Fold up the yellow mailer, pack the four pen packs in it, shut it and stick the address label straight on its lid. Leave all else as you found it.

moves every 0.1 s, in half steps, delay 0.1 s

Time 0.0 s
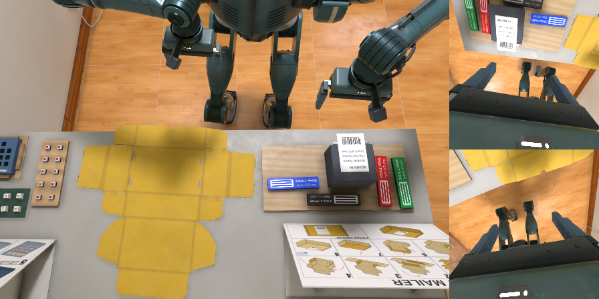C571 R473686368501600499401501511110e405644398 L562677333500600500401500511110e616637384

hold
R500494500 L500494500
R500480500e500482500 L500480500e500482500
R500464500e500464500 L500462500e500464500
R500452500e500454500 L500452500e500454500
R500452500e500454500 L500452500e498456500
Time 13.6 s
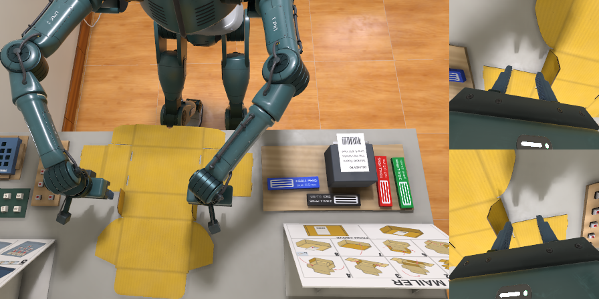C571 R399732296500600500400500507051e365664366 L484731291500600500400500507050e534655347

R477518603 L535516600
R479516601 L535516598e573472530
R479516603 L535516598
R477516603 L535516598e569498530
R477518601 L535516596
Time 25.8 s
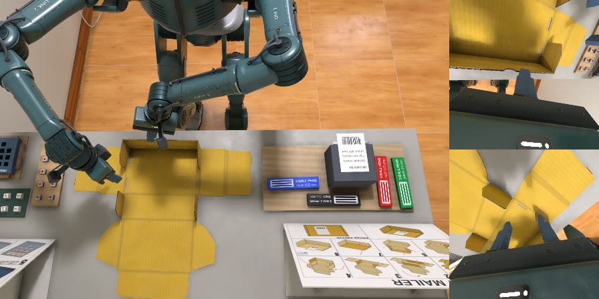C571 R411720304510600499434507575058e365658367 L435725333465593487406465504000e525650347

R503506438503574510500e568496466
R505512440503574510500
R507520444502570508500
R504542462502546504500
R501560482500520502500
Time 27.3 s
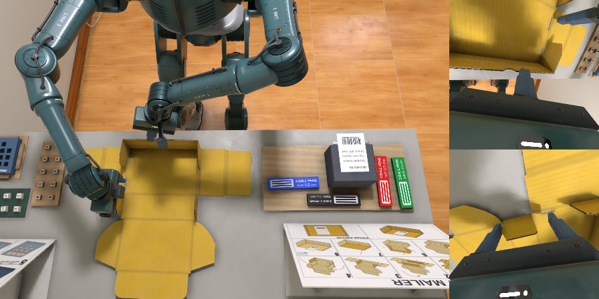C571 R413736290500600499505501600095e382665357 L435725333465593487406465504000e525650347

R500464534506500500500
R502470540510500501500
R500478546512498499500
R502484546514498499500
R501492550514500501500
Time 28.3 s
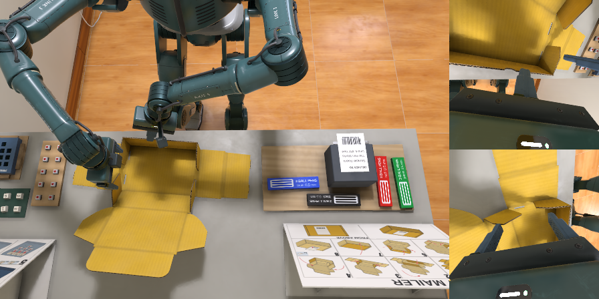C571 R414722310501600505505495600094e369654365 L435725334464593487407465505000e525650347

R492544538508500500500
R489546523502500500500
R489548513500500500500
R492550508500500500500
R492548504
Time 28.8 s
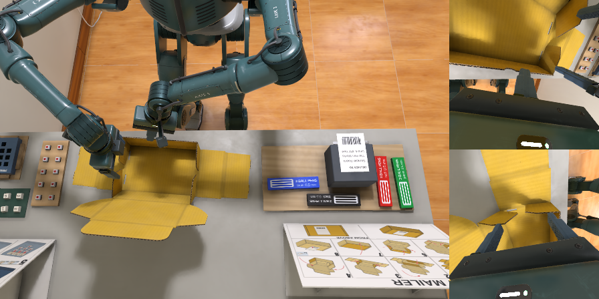C571 R414724316500600496504504600093e363653370 L435725334464592486407465505000e525650347

R492544504512502501500
hold
hold
R496518500518506499500
R500498494518510499500
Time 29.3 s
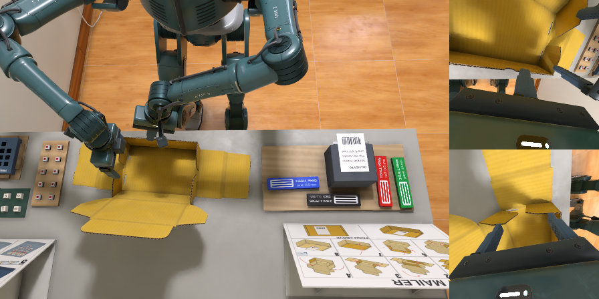C571 R414725316500600494505506600093e362652370 L435725334464592487407465505000e525650347

R499494474512508499500
R494496456504504500500
R491504445
R491508443502500498500
R491510445504500498500
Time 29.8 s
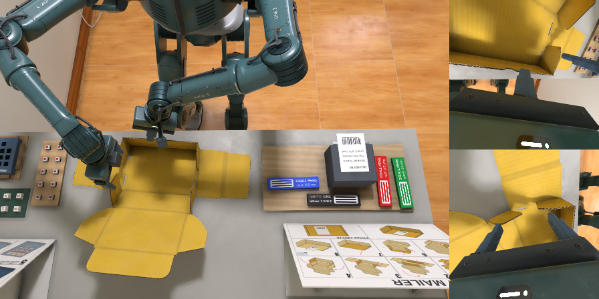C571 R412723306500600498510502599094e368654366 L435725334465593487406465504000e525650347

R491508447
R493496450504500500500
R492488454
R496490468
R497496484
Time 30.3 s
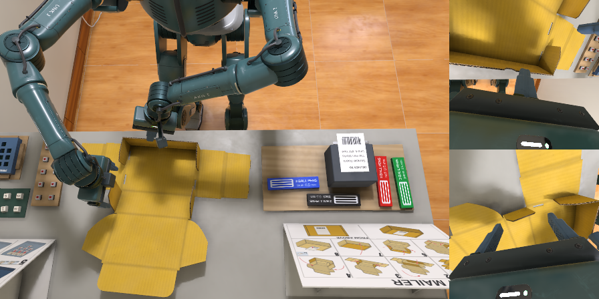C571 R410722295500600501510499599094e377657360 L435725334465593487406465504000e525650347

R498500492
hold
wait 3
R498504498
R498506496
hold
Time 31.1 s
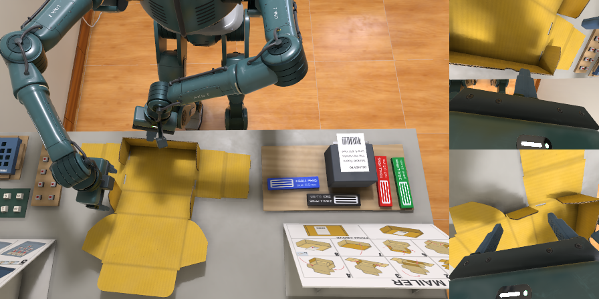C571 R410721294500600500510500599094e377657360 L435725334465593487406465504000e525650347

hold
hold
R498520498 L502524502
R498536496 L502524506
R498546496
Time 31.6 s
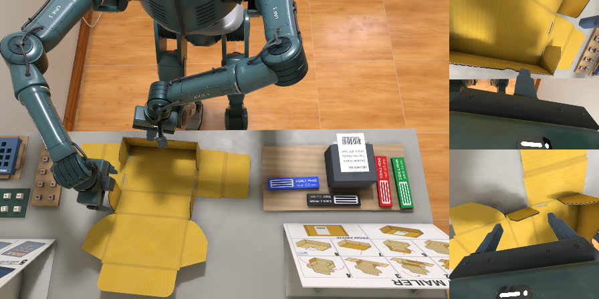C571 R410724294500600500510500599094e377658360 L435725334465593487406465504000e525650347

R500542498 L502524500
R501532512e490502505
R503520526
R501510520
hold
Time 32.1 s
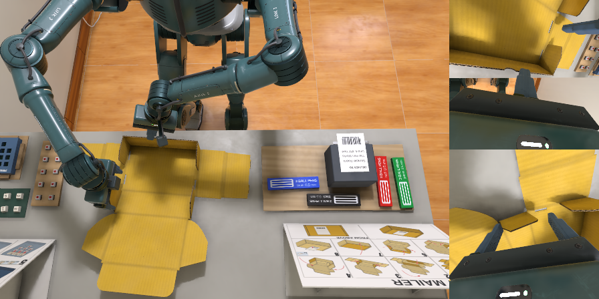C571 R411731296500600499510501599095e376660360 L435725335465593487406465504000e525649347

hold
R499496518506500498500
R500482532510500499500
R502480540514500499500
R504486542514498499500
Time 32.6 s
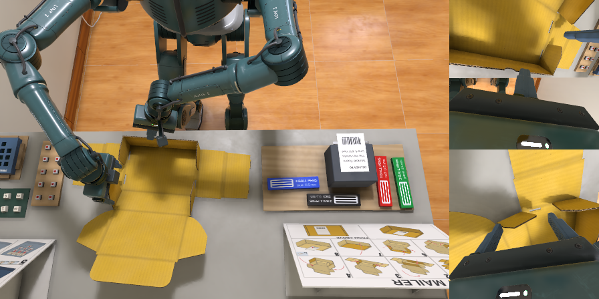C571 R411728300500600501510499599095e373658362 L435725335465593487406465504000e525649347

R504492544512500499500
R504498546512500499500
R504504546512500499500
R502510546
R502518546508500500500
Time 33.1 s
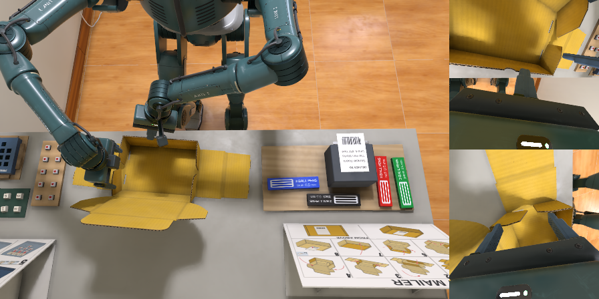C571 R412725312501600507510493599094e367655366 L435725335464593487407465504000e525649347

R502522542
R498526532502500500500
R495526520496500500500
R493528510492500502500
R494530506494500502500e492502506
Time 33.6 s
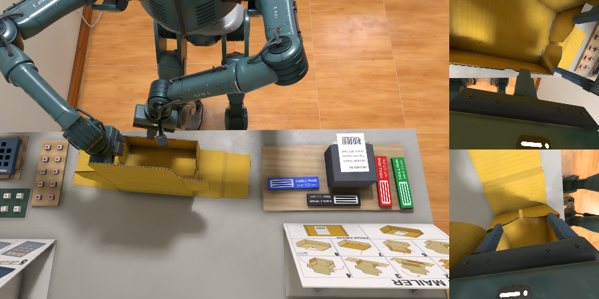C571 R413727318501600502510498600094e362655369 L435725335464593487407465504000e525649347

R494528504498500502500e498502502
Re498508500
R494530504
hold
L506518494502502496500
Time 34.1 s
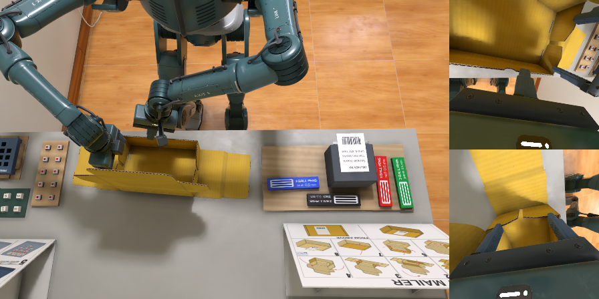C571 R413727318500600500510500599093e361654370 L435725335464592487407465505000e525649347

L525490487505506490500
L551462477505510482500
L582462464507508476500e541474512
L598478457507506472500
L609494454510502470500
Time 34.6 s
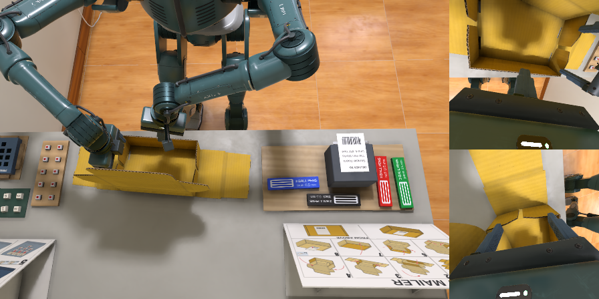C571 R412727318500600500510500599093e361654371 L448719330476597492403477509000e530647349

L611498454510502470500
L611502454509502472500e536498508
L608506456507502476500e538498510
L608516460505500484500e551508513
L608526466e565516517
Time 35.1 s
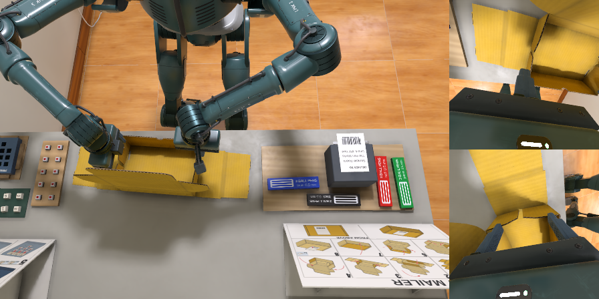C571 R412727318500600500510500599093e361654370 L477719319498600499400499510000e541646351

L606532468e569518522
L604534467e565520523
L602536467e559524523
L596542471e551526521
L565564479e530532510
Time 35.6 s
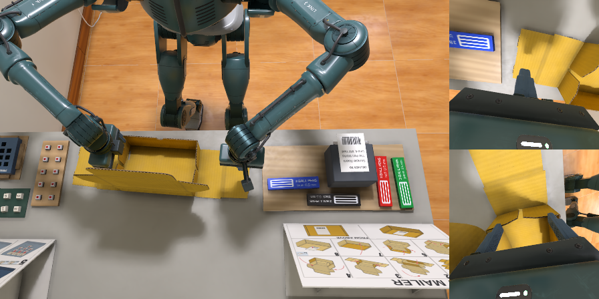C571 R413727318500600500510500599093e361654370 L507729310500600500400500509000e561652357

L533582488e508538496
L512578495e497536490
L500558498e493528490
L486534499e487514489
L476514501
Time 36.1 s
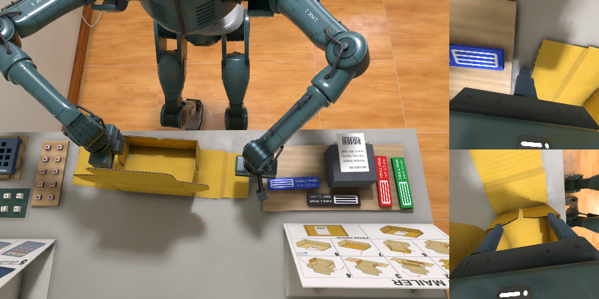C571 R412727318500600500510500600093e361653370 L512744308500600500400500509000e562660356

L476508501
hold
hold
L488506499
L488504499
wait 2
L488490501
L488476501
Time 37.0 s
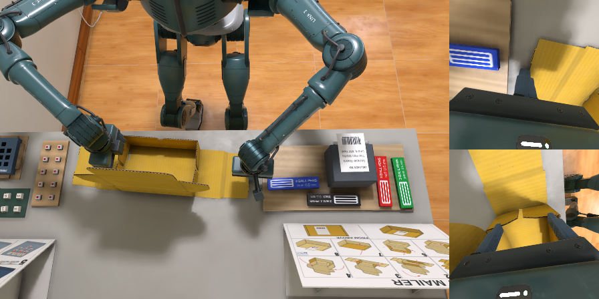C571 R413727318500600500510500600093e361654370 L510744308501600500400501509000e560660355

L482462501
L476456503
L468456502
L460460504502502504500
L454470502501502514500
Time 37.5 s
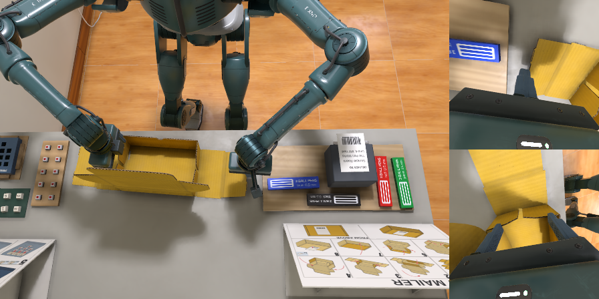C571 R413727318500600500510500600093e361654370 L508735309501600500400501509000e560656356

L448480499501502526500e504500502
L444496497496500534500
L442508493488498535500
L450514489484496537500
L461520488482496535500
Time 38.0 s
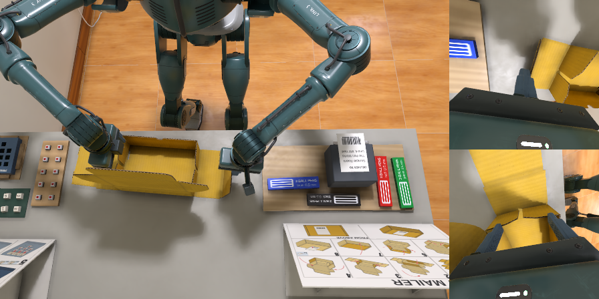C571 R412727318500600500510500599093e361654371 L495731308477597494403478509000e564658358

L481536489475492527500
L494544494469488518500
L492516502467486510500
L486480503468488506500e513478515
L486472501480492503500
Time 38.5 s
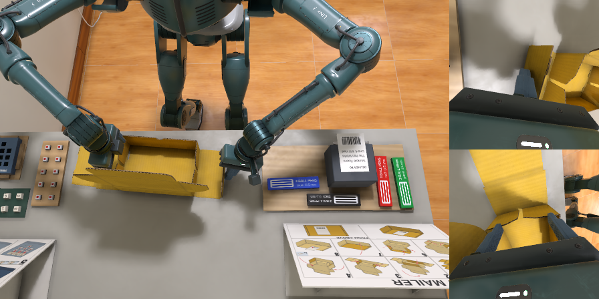C571 R412727318500600500510500600093e361654371 L491737307462588470407463509000e570662362

R496530502500500500500
L496500500
hold
L494498500500500500500
L484484501492498506500
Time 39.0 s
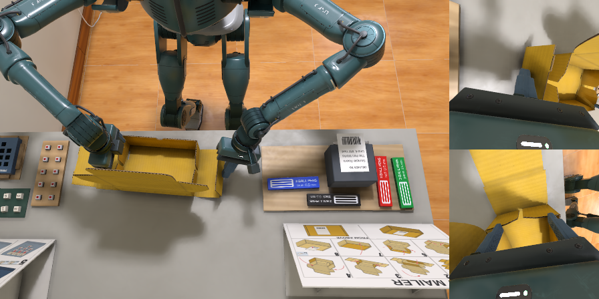C571 R412727318500600500510500600093e361654371 L490733307462584461408463509000e571659363

L474470503485494509500
L478476503
L488490499498498502500
L496500500500500500500
hold
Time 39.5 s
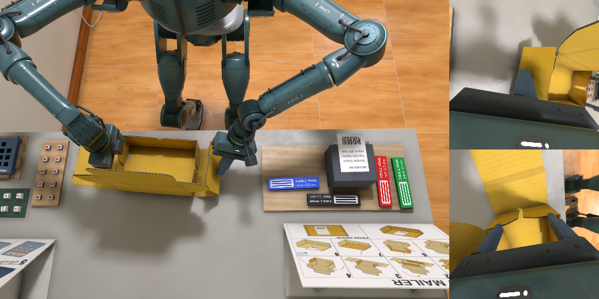C571 R412727318500600500510500600093e361654371 L486729308460579454409459509000e572660364

hold
L484490501502500504540
L470480500502500508540
L464480502501502510540
L466488502501502512540
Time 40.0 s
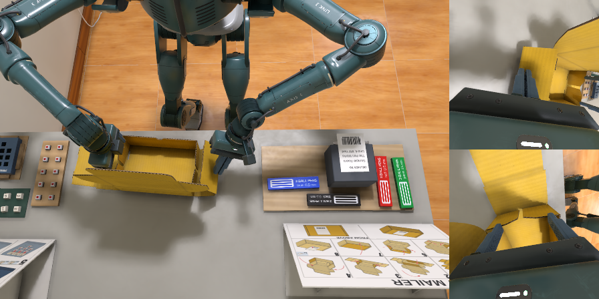C571 R412727318500600500510500600093e361654371 L484726308458578453410456509007e571660363

L466496502503500510500
L464502502e479498483
L458506502500500498500e469494476
R496528502 L452510503498502492500
R496526502 L452516503499500482500
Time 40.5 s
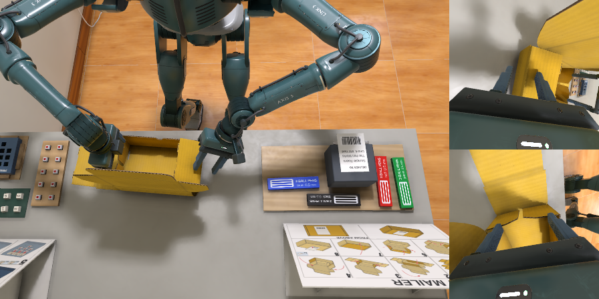C571 R412727318500600500510500600093e361654371 L473724309453575454413451509048e565660358

R496522502 L456520504499500474500
L464522502500500468500
L472520501498500466500
L484518499498500464500e425474476
L492520500498500466500e431474482
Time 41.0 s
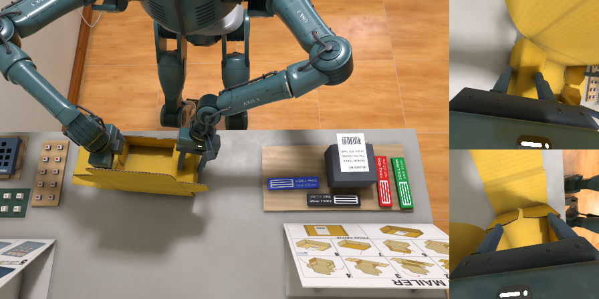C571 R412727318500600500510500600094e361654371 L464728310472583452404474510048e546655350

L496522498498500466500
L496524498498500468500
L498516498499500480500
hold
hold
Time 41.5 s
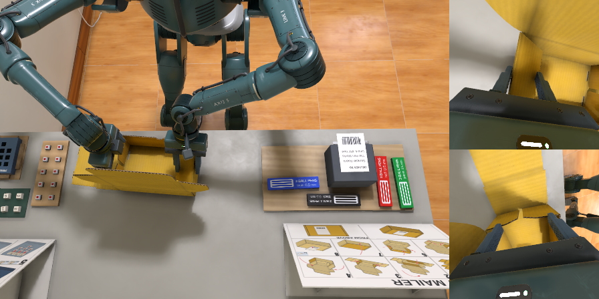C571 R412727318500600500510500600094e361654371 L463732310493587450401498510048e534653347

L502506496500500498490
L504510494500500496490
L508514492500500498490
L508518496500502500490
L514522497500500500469
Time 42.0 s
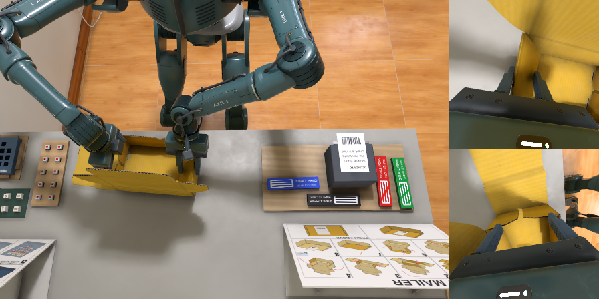C571 R412727318500600500510500600094e361654371 L465734309495587450400500510034e534654347

L514524499
L514528499
L510528499
L504526498
hold
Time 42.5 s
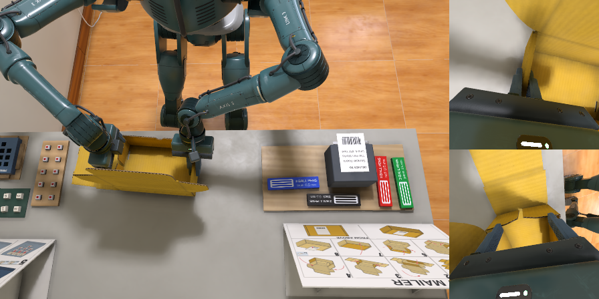C571 R412727318500600500510500600094e361654371 L468736309495586449400500510010e537655347

hold
hold
hold
L502532498
L500544496
